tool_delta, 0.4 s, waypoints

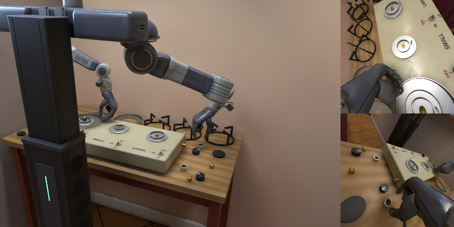R 165 568 1141, 0 100 0, -94 0 -33, 25, tips 15 19 125, 15 75 126, 6 43 74, -10 40 66, -21 39 59. L -330 535 1261, -52 85 -7, -86 -51 6, 4, tips 17 -37 124, 24 -58 126, 8 -54 125, -10 -43 56, -22 -42 51. Base. Camera 637, 1 37 93, 100 -3 0

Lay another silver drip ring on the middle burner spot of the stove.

R500500500500500500499t500500500i500500500m500500500r500500500l500500500 L465515489504495508518t498508500i500492500m498488500r500503506l501502506 B500500500
